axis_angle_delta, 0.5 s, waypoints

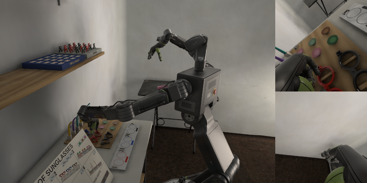R 481 -177 452, 0 0 -100, 100 0 0, 96, tips 15 -12 123, 21 106 124, 4 106 125, -13 107 122, -28 104 102. L 495 450 54, 0 0 -100, -49 87 0, 19, tips 17 -23 106, 17 -70 108, 6 -43 74, -10 -40 66, -21 -39 60. Base. Camera -480 1206 782, 60 -73 -34, -77 -64 1

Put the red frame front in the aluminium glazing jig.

right position: 0.0 -0.1 0.0
left position: 0.0 0.4 -4.2; gripper: 1.9; thumb: 0.0 0.0 0.0; index: 0.0 -0.1 -0.1; middle: 0.0 0.0 -0.1; ring: 0.0 0.0 0.0; little: 0.0 -0.1 0.0
base: 0.0 0.0 0.0
